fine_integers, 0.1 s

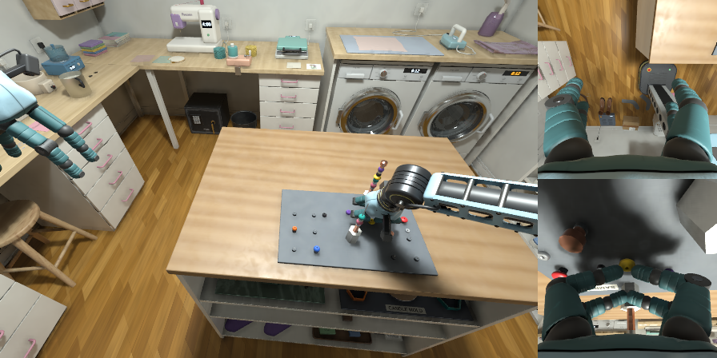R 543 -241 21, 37 -3 -93, 9 100 0, 8, tips 19 -12 108, 19 12 109, -19 6 108, -19 -7 108. L 375 380 323, 0 0 -100, 0 -100 0, 112, tips 19 66 131, 19 -66 131, -19 -66 131, -19 66 131. Base. Camera 134 8 563, 69 6 -72, 9 -100 0
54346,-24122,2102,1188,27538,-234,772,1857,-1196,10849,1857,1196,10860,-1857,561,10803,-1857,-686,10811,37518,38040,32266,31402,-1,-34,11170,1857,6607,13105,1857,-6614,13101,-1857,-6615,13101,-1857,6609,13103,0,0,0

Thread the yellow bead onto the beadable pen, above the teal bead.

54330,-24100,3061,1197,27549,-242,0,1857,-972,10688,1857,839,10667,-1857,326,10631,-1857,-455,10634,37506,38035,32272,31393,-1,-27,11170,1857,6607,13105,1857,-6614,13101,-1857,-6615,13101,-1857,6609,13104,0,0,1
